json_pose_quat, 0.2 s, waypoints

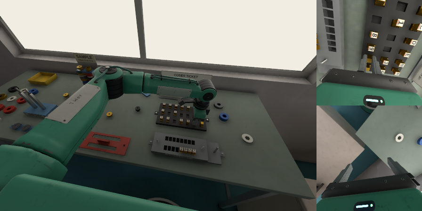R 429 -549 231, -1 -1 -100, 58 81 -1, 110. L 556 -111 40, 0 0 -100, 100 -1 0, 15. Base. Camera 135 10 569, 69 12 -72, 17 -99 0
{"right": {"position": [0.429, -0.549, 0.231], "rotation": [0.002, -0.307, -0.952, 0.003], "gripper": 0.110}, "left": {"position": [0.556, -0.111, 0.040], "rotation": [0.001, -0.712, -0.703, 0.002], "gripper": 0.015}, "base": [0.000, 0.000, 0.000]}

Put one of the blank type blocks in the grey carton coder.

{"right": {"position": [0.428, -0.548, 0.232]}, "left": {"position": [0.556, -0.111, 0.066], "rotation": [-0.003, -0.710, -0.704, 0.003], "gripper": 0.009}, "base": [0.001, -0.001, 0.000]}
